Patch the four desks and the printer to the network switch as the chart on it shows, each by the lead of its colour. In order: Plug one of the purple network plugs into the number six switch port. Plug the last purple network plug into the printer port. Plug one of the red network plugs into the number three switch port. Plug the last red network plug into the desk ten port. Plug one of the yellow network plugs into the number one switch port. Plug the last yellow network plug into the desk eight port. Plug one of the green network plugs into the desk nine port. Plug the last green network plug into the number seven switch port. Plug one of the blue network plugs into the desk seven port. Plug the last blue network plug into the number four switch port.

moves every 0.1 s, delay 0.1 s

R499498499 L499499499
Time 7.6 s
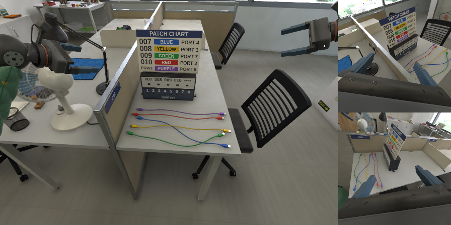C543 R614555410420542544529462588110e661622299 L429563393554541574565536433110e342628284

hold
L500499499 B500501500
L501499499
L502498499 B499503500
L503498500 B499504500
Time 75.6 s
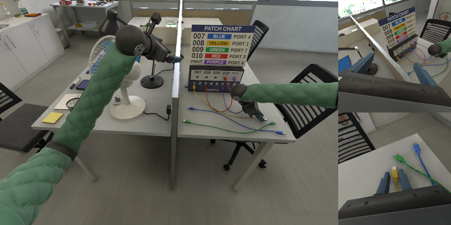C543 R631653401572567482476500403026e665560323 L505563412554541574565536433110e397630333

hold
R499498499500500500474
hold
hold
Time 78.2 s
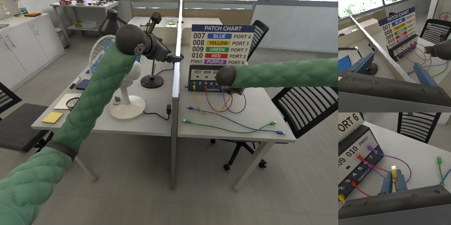C543 R591620422553567552570499429013e661541327 L505562412554541573565536433110e398630333

R471494516500480500500
R470496518500480500500
R470497521500480500500
R470500523500480500500e489500511
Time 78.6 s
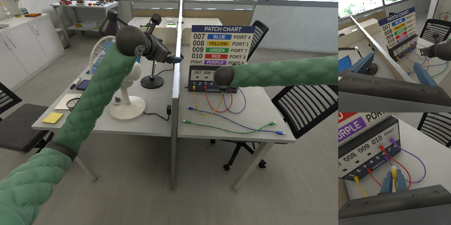C543 R580620429536567565588499452013e660541329 L505563412554541574565536433110e397630333

R469503526501480501500e484501515
R468507533501481501500e482505518
R470509538500482500500e477507522
R478509537500486500500e477507521
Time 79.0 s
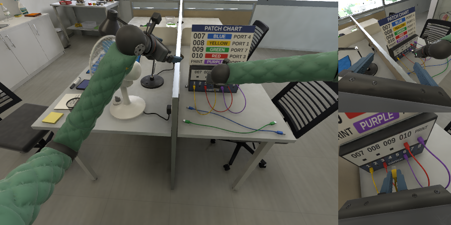C543 R567621441516567572598500478013e655540333 L505563412554541574565536433110e398630333

R487508532500491500500e481508517
R495504523e484507514
R499502514e487506511
R499500507e492505507
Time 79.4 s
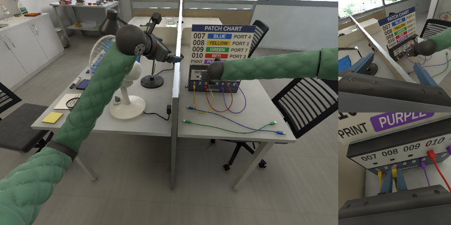C544 R561625455506568574600499492013e649541339 L505563411554542573565536433110e398630333

Re493503506
R499498500500499500500
hold
R500498499
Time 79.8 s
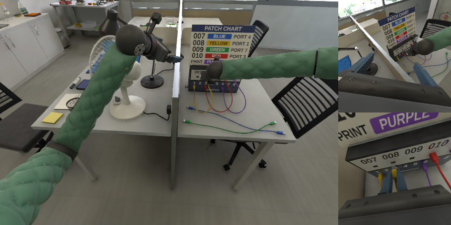C544 R561626457506567574600499493013e648541340 L505563411554541574565536433110e398630333

hold
R500498500
R500498504501501500500
R500498506
R499498506
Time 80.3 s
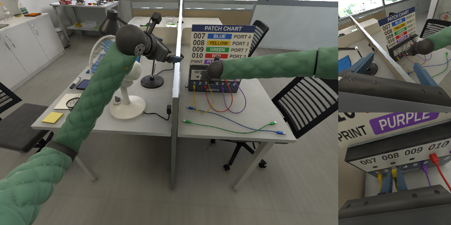C544 R561626458506567574600499493013e648542340 L505562411554541574565536433110e398630333

R500498505
R500498505
R500498503
hold
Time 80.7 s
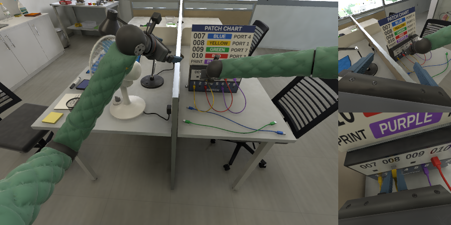C544 R562626460506567574600499493013e647542341 L505562411554541574565536433110e398630333

hold
R500498505
R500498509
R500498511
